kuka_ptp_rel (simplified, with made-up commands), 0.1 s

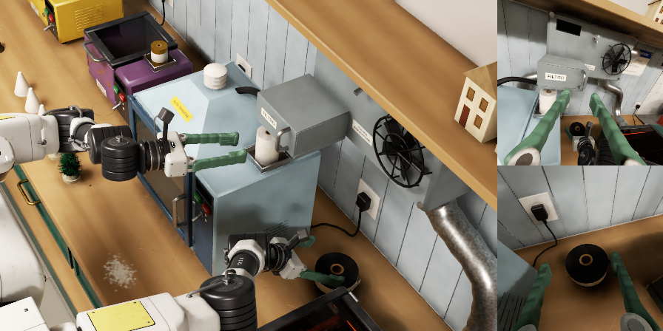R joints 108 10 -118 66 -30 -44 -37, 847 -133 86, 84 -7 -54, -9 -100 -2, 124. L joints 90 13 -58 120 -13 -88 -108, 646 -19 473, 96 -24 -12, -24 -97 5, 42. Torso joints 501. Camera -34 -1066 1650, 40 59 -70, 85 -53 4

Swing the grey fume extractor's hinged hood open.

R: PTP_REL {A1 -0.44, A2 -0.38, A3 0.24, A4 -0.29, A5 -0.59, A6 -1.00, A7 0.52}
L: PTP_REL {A1 -0.59, A2 -0.92, A3 1.36, A4 -0.84, A5 -0.56, A6 -0.19, A7 -1.95}
